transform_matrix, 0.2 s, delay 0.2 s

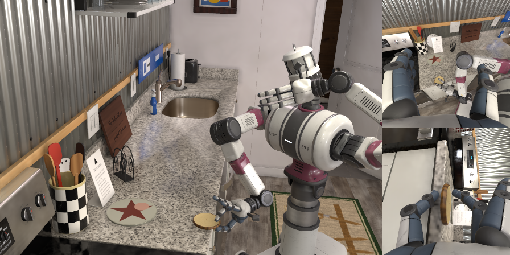R 526 -9 924, 99 2 -14, 14 0 99, 26, tips 0 -24 144, 23 100 131, 0 19 146, -23 101 131. L 402 82 1424, 44 -83 -35, -89 -44 -7, 126, tips 0 76 145, 23 -74 147, 0 -74 147, -23 -74 147. Camera 1446 1021 1819, -56 -75 -35, -80 59 3
right matrix: -0.018 0.137 0.990 0.526 1.000 0.000 0.018 -0.009 0.003 0.991 -0.137 0.924; gripper: 0.026; thumb: 0.000 -0.024 0.144; index: 0.023 0.100 0.131; middle: 0.000 0.019 0.146; ring: -0.023 0.101 0.131
left matrix: 0.095 -0.894 0.437 0.402 -0.348 -0.442 -0.827 0.082 0.933 -0.073 -0.353 1.424; gripper: 0.126; thumb: 0.000 0.076 0.145; index: 0.023 -0.074 0.147; middle: 0.000 -0.074 0.147; ring: -0.023 -0.074 0.147

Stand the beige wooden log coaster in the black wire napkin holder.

right matrix: -0.018 0.137 0.990 0.526 1.000 0.000 0.019 -0.009 0.003 0.991 -0.137 0.924; gripper: 0.014; thumb: 0.000 -0.018 0.145; index: 0.023 0.103 0.129; middle: 0.000 0.013 0.146; ring: -0.023 0.103 0.129
left matrix: 0.095 -0.894 0.437 0.402 -0.347 -0.442 -0.827 0.082 0.933 -0.073 -0.353 1.424
